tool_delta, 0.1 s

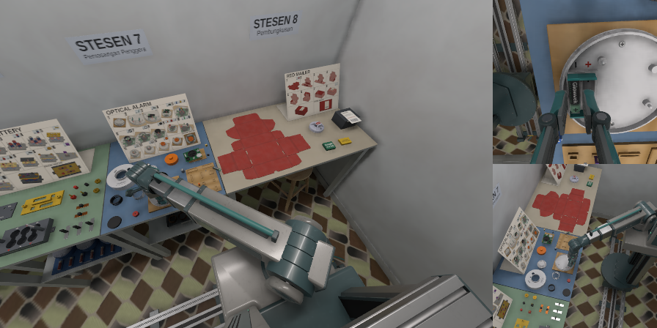R -399 784 363, 0 100 0, -35 0 94, 18. Base. Camera 830, 0 81 59, 100 0 0

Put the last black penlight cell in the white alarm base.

R468511475500501508500 B500500500
